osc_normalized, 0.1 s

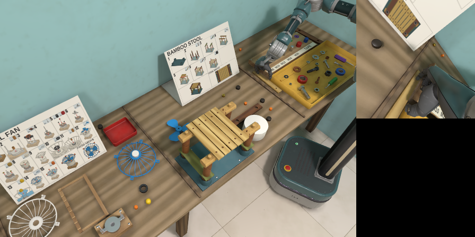R 480 -8 34, -35 -6 -94, 88 -36 -31, 47, tips 15 5 124, 15 90 124, 6 43 74, -10 40 66, -21 39 60. Base. Camera 321 1265 1181, 29 -53 -80, -87 -49 0

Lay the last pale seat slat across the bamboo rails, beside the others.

[0.053, -0.027, 0.000, 0.000, 0.000, 0.000, -0.03, 0.000, 0.000, 0.000, 0.000, 0.000, 0.000, 0.000, 0.000, 0.000, 0.000, 0.000, 0.000, 0.000, 0.000, 0.000, 0.000, 0.000, 0.000]
